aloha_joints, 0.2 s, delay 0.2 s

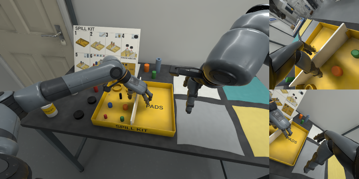R joints 74 61 -46 122 -114 97 -110, 467 -63 213, 0 0 -100, 100 0 0, 96, tips 17 -13 122, 29 106 124, 6 107 125, -18 107 121. L joints 40 64 -40 115 91 -60 -45, 547 131 50, 21 -2 -98, -2 100 -2, 78, tips 16 -1 125, 28 -96 126, 6 -96 128, -13 -39 80. Torso joints 611. Base. Head 17 43. Camera 131 20 521, 69 22 -69, 30 -96 0
[0.690, 1.108, -0.689, 2.006, 1.580, -1.050, -0.783, 0.81, 0.016, -0.001, 0.125, 0.028, -0.096, 0.126, 0.006, -0.096, 0.128, -0.013, -0.039, 0.080, 1.300, 1.070, -0.799, 2.127, -1.983, 1.687, -1.920, 1.00, 0.017, -0.013, 0.122, 0.029, 0.106, 0.124, 0.006, 0.107, 0.125, -0.018, 0.107, 0.121, 0.611, 0.000, 0.000, 0.000, 0.301, 0.757]

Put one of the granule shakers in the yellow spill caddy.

[0.682, 1.116, -0.685, 2.012, 1.580, -1.044, -0.779, 1.00, 0.017, 0.013, 0.122, 0.029, -0.106, 0.123, 0.006, -0.107, 0.125, -0.013, -0.040, 0.067, 1.301, 1.067, -0.800, 2.128, -1.984, 1.688, -1.917, 1.00, 0.017, -0.013, 0.122, 0.029, 0.106, 0.124, 0.006, 0.107, 0.125, -0.018, 0.107, 0.121, 0.611, 0.000, 0.000, 0.004, 0.301, 0.757]
